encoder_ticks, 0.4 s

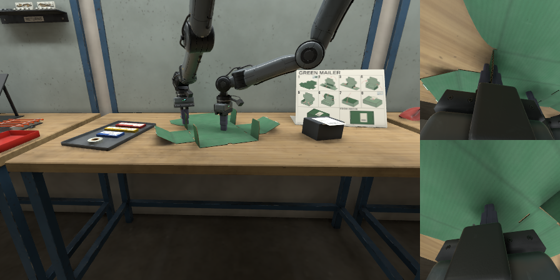R joints 13 -4 -36 64 -18 -76 18, 405 11 15, 0 0 -100, 58 -81 0, 0. L joints 33 -8 -6 35 15 -79 -14, 536 159 34, -17 3 -98, -16 -99 0, 6. Torso joints 667. Base. Camera -485 511 323, 85 -40 -34, -44 -90 -2
2194,2000,1633,2776,1847,1182,2252,0,2427,1958,1977,2448,2224,1149,1888,6,667,0,0,2048

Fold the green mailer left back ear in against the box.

2193,2001,1629,2768,1849,1192,2252,0,2263,1959,1971,2720,2292,1185,1808,0,666,0,0,2048
